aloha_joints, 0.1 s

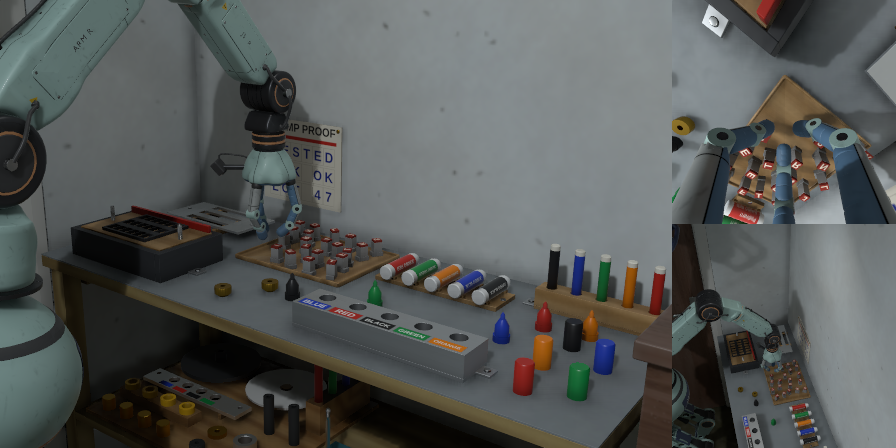R joints -9 31 98 -2 42 -7, 488 79 58, 0 0 -100, 95 30 0, 25, tips 0 -21 147, 17 10 146, -17 10 146. Torso joints 239. Base. Camera -409 -1071 517, 65 70 -29, 74 -68 1
[-0.153, 0.540, 1.714, -0.037, 0.728, -0.131, 0.18, 0.000, -0.021, 0.147, 0.017, 0.010, 0.146, -0.017, 0.010, 0.146, 0.239, 0.000, 0.000, 0.000]

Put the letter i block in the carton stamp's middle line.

[-0.150, 0.539, 1.715, -0.036, 0.727, -0.135, 0.18, 0.000, -0.022, 0.146, 0.018, 0.010, 0.146, -0.018, 0.010, 0.146, 0.238, 0.000, 0.000, 0.000]
